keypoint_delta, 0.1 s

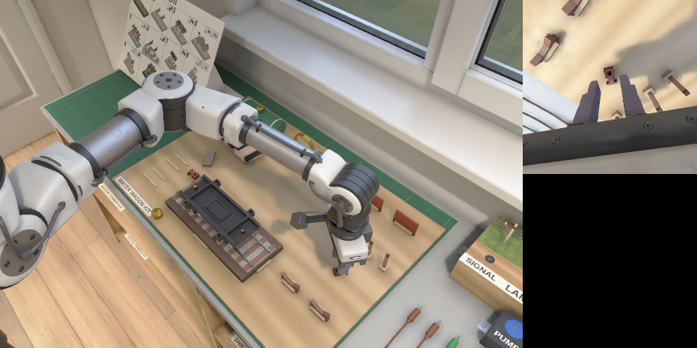R 119 758 429, 0 100 0, -15 0 99, 28. Base. Camera 817, -4 75 66, 100 5 0

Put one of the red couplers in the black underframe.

R500503500500500500500500500
